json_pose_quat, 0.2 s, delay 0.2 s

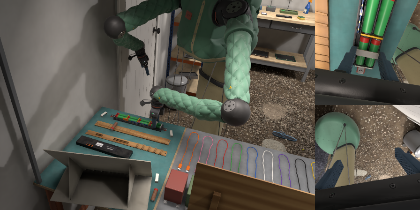R 227 -394 85, -29 0 -96, -19 -98 5, 110. L 460 138 30, 0 0 -100, -78 -63 0, 45. Base. Camera 1153 1152 1004, -47 -68 -57, -84 53 6
{"right": {"position": [0.227, -0.394, 0.085], "rotation": [0.014, 0.985, -0.096, -0.144], "gripper": 0.110}, "left": {"position": [0.460, 0.138, 0.030], "rotation": [0.001, 0.903, -0.430, 0.001], "gripper": 0.045}, "base": [0.000, 0.000, 0.000]}

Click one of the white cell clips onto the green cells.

{"right": {"position": [0.227, -0.394, 0.086]}, "left": {"position": [0.460, 0.138, 0.034], "rotation": [0.000, 0.903, -0.430, 0.001], "gripper": 0.035}}
